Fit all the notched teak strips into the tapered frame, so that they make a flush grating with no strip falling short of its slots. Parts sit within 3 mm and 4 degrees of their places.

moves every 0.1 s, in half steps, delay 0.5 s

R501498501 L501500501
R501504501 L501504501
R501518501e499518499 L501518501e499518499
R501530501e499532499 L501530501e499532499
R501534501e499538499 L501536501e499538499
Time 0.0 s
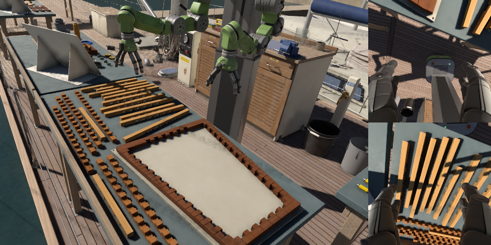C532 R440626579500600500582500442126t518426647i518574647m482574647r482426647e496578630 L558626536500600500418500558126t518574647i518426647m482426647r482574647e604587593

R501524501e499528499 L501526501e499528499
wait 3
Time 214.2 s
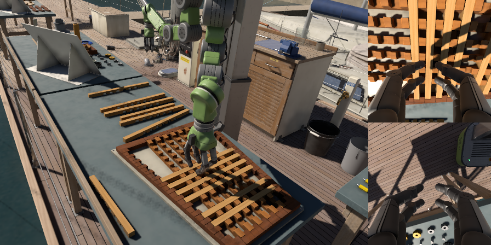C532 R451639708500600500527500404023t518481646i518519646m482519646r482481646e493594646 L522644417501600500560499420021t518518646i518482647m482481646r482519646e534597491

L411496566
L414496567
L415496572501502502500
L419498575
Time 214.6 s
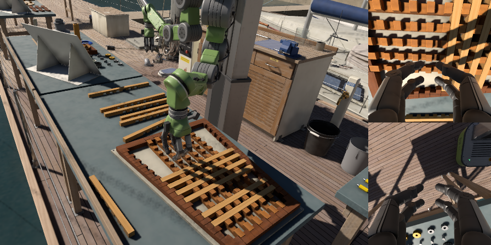C532 R451639708500600500527500404023t518481646i518519646m482519646r482481646e493594646 L503642430501600500560499420023t518519646i518481647m482481646r482519647e529598499

L424498578
L427498581e484502520
L432498587e486500521
L435498590e486498521
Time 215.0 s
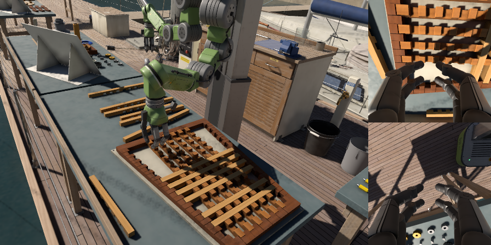C532 R451639708500600500527500404023t518481646i518519646m482519646r482481646e493594646 L484642444501600500560499420023t518520646i518481647m482480646r482519647e525600505

L440498593e487498523
L446498595e488500521
L453500599e490504522
L459500601e489504524
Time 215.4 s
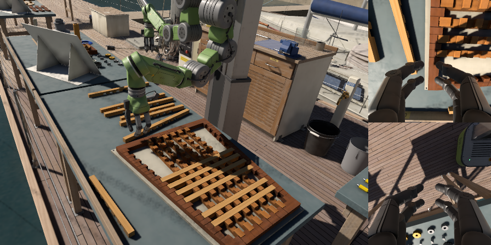C532 R451639708500600500527500404023t518481646i518519646m482519646r482481646e493594646 L469641458501600500560500420023t518520646i518481647m482480646r482519647e522601509

L467498603e493498525
L470498606e493498525
L478500608e493502525
L482502609e495504526
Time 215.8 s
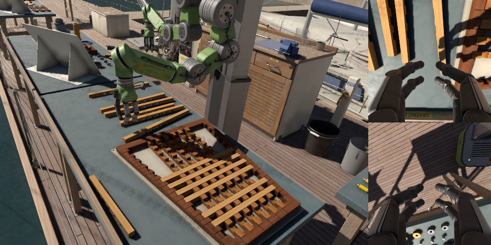C532 R451639708500600500527500404023t518481646i518519646m482519646r482481646e493593646 L454641480501600500560500420023t518520646i518481647m482480646r482519647e519600514

L488500609
L494500610e495500526
L500500610e497500526
L504500609502502501500e495502526
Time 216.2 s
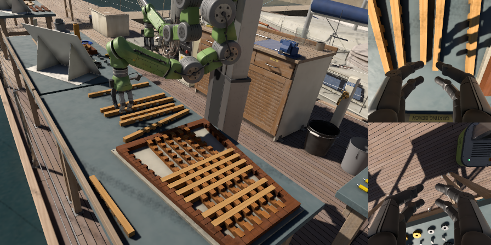C532 R451639708500600500527500404023t518481646i518519646m482519646r482481646e493593646 L446641502501600500560500420023t518520646i518481647m482480646r482519647e517600519

L506502610e492504527
L506502610
L506504610
L505504607
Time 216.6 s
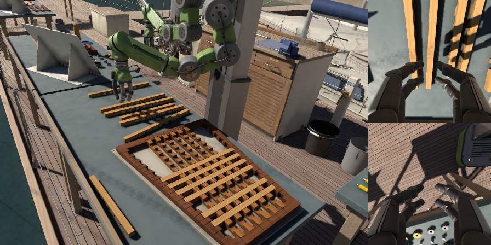C532 R451639708500600500527500404023t518481646i518519646m482519646r482481646e493593646 L442641525500600500560500420023t518520646i518481647m482480646r482519647e516601524

L506504610
L506504610
L506504610
L506504604
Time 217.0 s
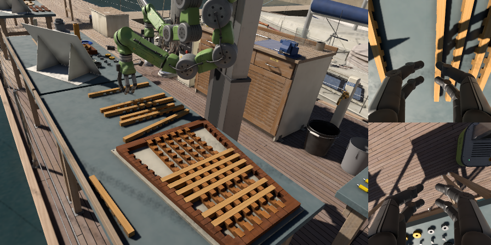C532 R451639708500600500527500404023t518481646i518519646m482519646r482481646e493594646 L443642549500600500559499419023t518520646i518481647m482480646r482519647e514601530

L505504587
L505504564
L503500532
L502498509
